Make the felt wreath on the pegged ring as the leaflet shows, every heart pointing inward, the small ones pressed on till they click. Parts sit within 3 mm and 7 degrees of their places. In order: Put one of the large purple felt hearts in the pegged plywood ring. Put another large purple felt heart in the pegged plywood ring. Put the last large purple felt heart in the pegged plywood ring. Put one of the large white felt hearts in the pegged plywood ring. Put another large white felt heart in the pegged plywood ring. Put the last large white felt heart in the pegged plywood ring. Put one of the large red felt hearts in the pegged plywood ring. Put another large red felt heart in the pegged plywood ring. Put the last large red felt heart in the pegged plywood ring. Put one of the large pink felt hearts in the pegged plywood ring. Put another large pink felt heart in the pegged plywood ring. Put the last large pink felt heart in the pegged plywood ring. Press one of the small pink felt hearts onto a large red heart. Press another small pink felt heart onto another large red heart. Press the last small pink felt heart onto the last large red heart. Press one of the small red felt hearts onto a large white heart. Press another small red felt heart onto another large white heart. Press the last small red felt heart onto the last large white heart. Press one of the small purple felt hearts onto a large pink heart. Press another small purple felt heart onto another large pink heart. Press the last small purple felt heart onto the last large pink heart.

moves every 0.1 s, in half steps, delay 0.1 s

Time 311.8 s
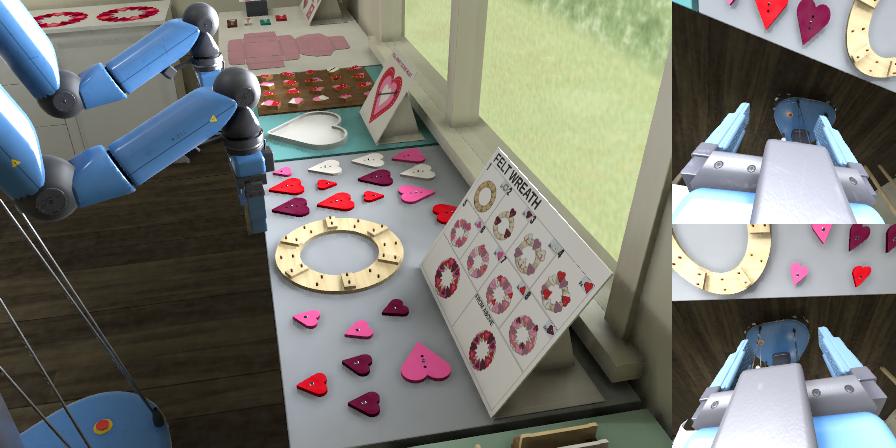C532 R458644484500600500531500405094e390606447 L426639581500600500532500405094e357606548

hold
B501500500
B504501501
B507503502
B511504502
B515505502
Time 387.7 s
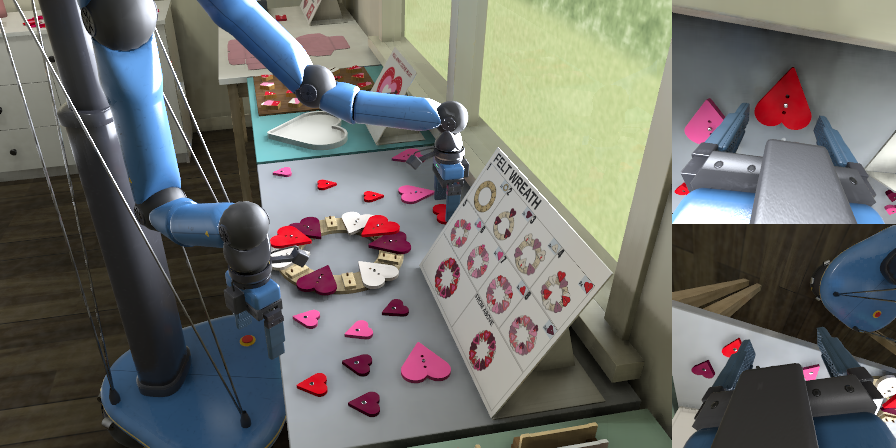C532 R460685449500600500436500577090e410650507 L558697570500600500512500401094e483623594

L500510500
L500504500
hold
hold
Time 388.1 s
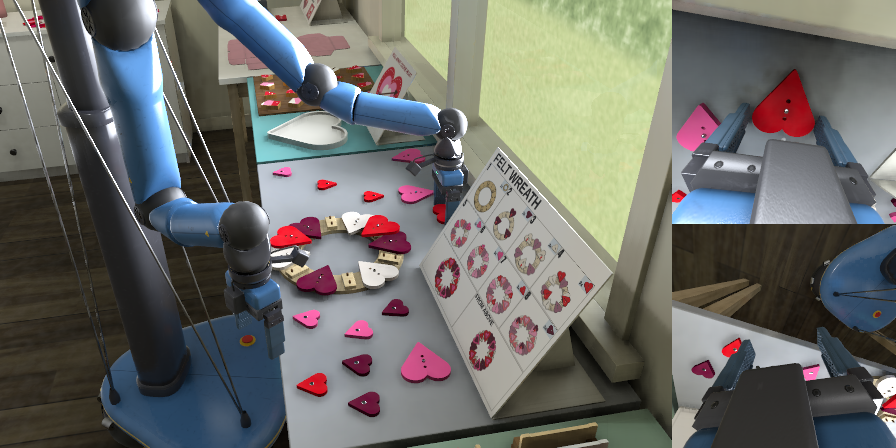C532 R460685449500600500436500577090e410649507 L558699570500600500512500401087e484622593

hold
hold
hold
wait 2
L499484498
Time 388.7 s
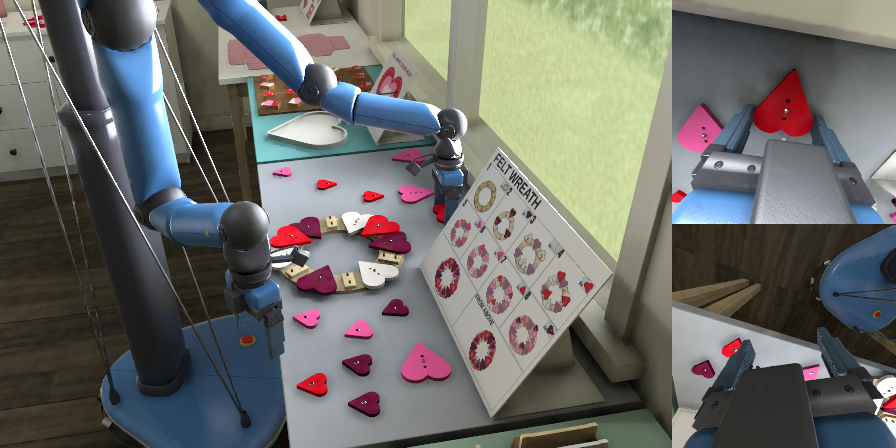C532 R460685449500600500436500577090e410650507 L558699570500600500512500401082e484622593

L496466498500498500500
L488454486500492500500
L475450468500480500500
L451458440500462500500
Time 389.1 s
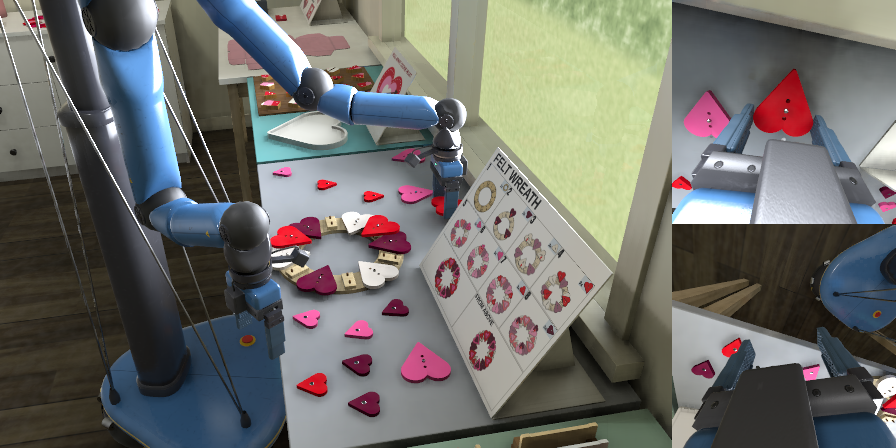C532 R460685449500600500436500577090e410650507 L555689566500600500520500402082e480626593

L430470416501446502500
L421484405501438502500
L421494405500436500500
L421500405500438500500
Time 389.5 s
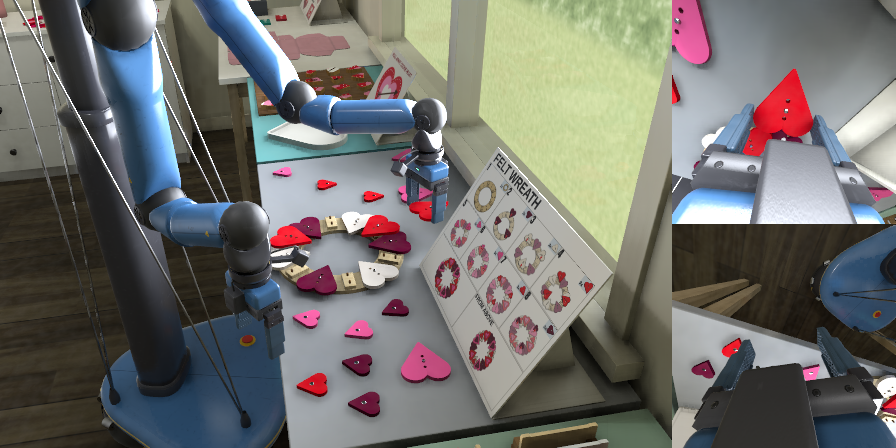C532 R460685449500600500436500577090e410650507 L539685546500600501561500421082e469631586

L421502405498438501500
L421500407498438501500
L421500407500438500500
L421500405500436500500
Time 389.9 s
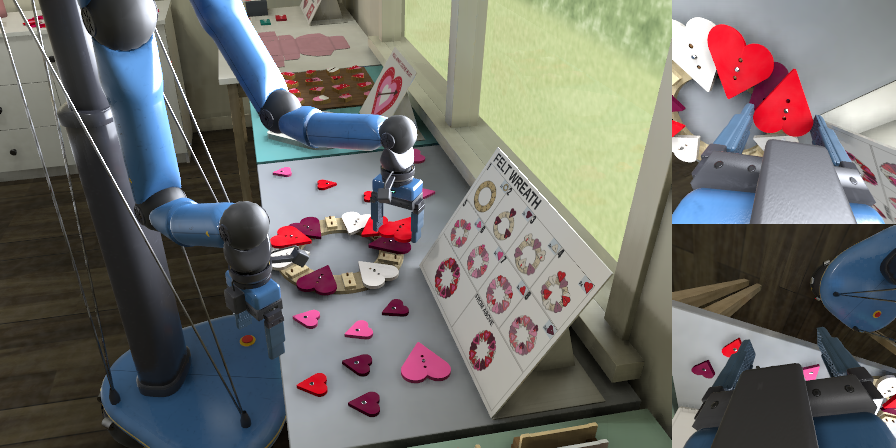C532 R460685449500600500436500577090e410650507 L521685525500600501591500458082e461632578

L423500404498436501500
L424500405498438501500
L425502411500440500500
L443510434500454500500
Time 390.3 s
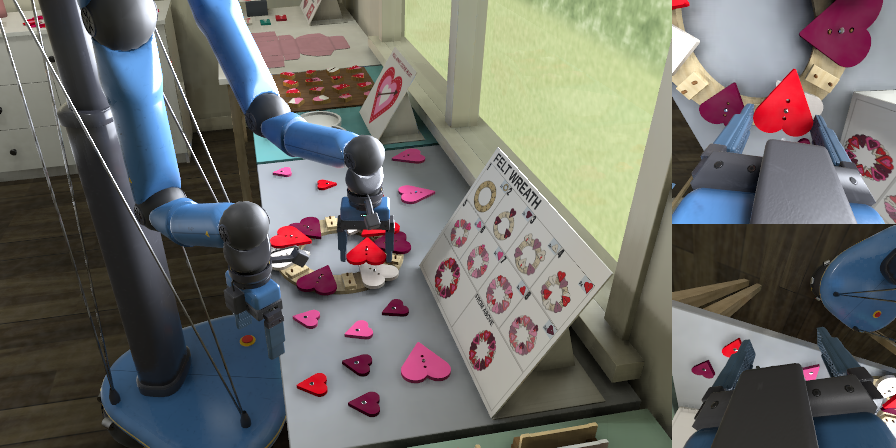C532 R460685449500600500436500577090e410650507 L504686504500600501600500505082e456629567

L465520460498474501500
L486516483498488501500
L498510497
hold
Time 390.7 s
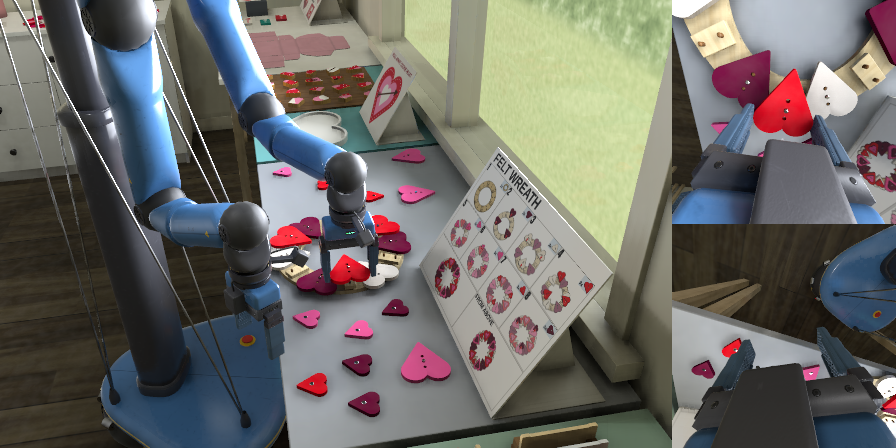C532 R460685449500600500436500577090e410650507 L500689499500600501598500517082e455628564

hold
hold
hold
L499510503
L500518504
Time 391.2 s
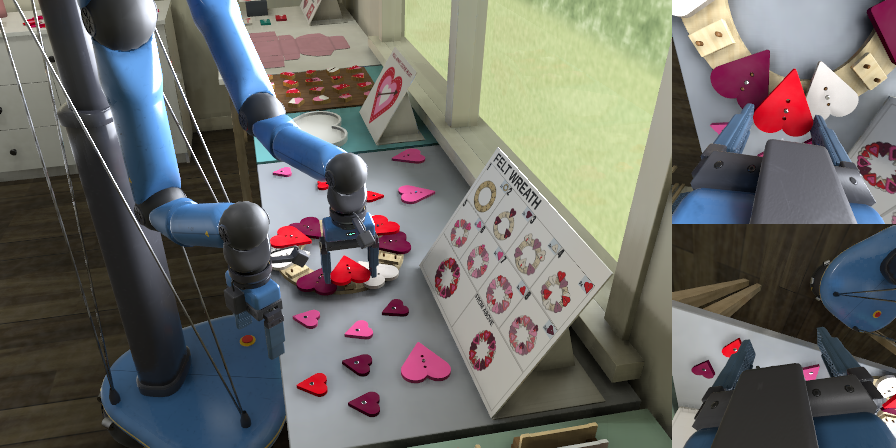C532 R460685449500600500436500577090e410650507 L500689498500600500599500517082e455628564

L499516503
L500510500
L500508500
L500506500
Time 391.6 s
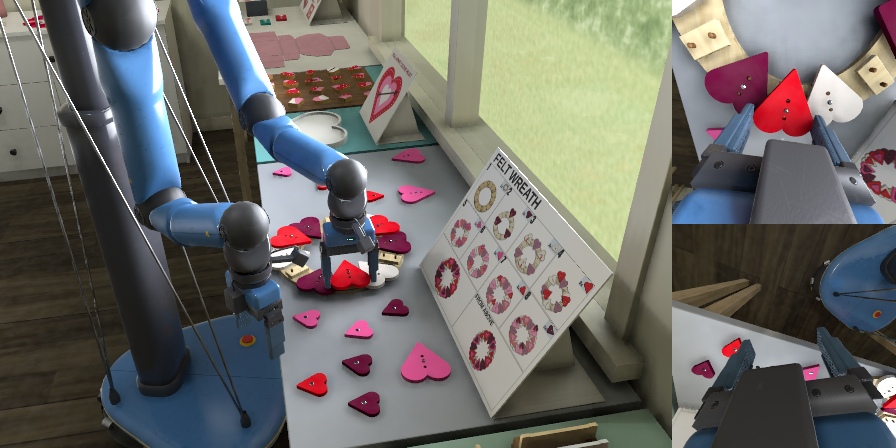C532 R460685449500600500436500577090e410650507 L500693499500600500599500517082e455628565

L500506500
L500504500500500500508
hold
L498500501
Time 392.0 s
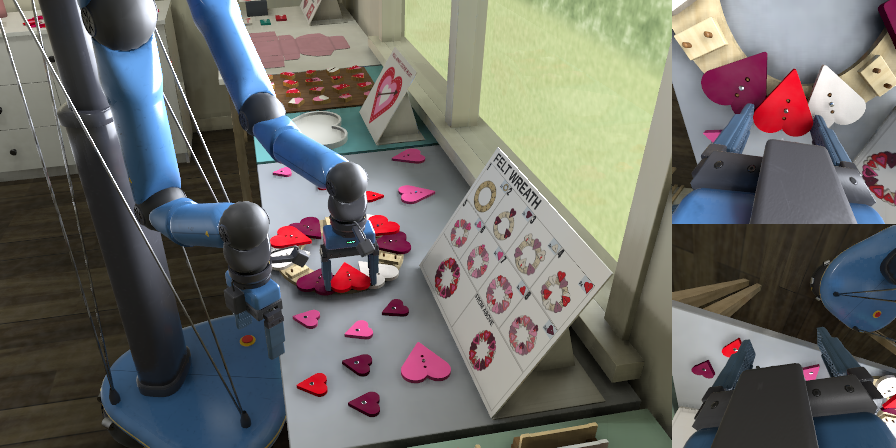C532 R460685449500600500436500577090e410650507 L500694499500600500599500517083e455628564

hold
hold
hold
L500482500
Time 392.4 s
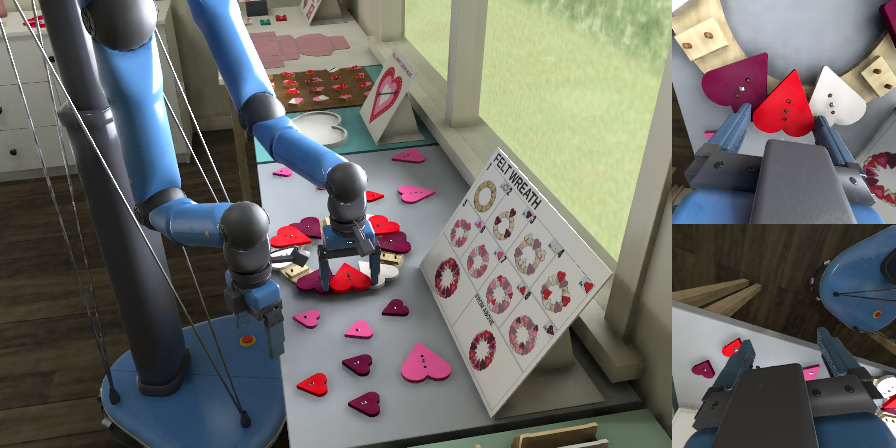C532 R460685449500600500436500577090e410650507 L500694499500600500599500517090e455628565

L501464502500502500500
L507458517500508500500
L515462538500518500504
L528476569500534500500
